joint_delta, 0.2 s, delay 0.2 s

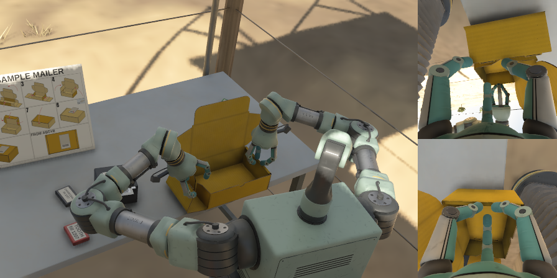R joints 83 33 -80 91 -137 114 40, 553 -171 89, 8 1 -100, -94 35 -7, 18, tips 0 -18 146, 15 8 144, -14 8 146. L joints 68 42 -63 112 -121 90 69, 479 87 109, 10 -52 -85, 87 46 -18, 60, tips 0 37 147, 35 -18 147, -33 -19 147. Torso joints 308. Base. Camera -678 631 1291, 71 -35 -62, -35 -93 12

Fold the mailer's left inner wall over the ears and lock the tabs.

R511432486429519519491510t500494501i505504503m494504501 L271555652458671285421499t500500499i497499500m500500500 B500500500
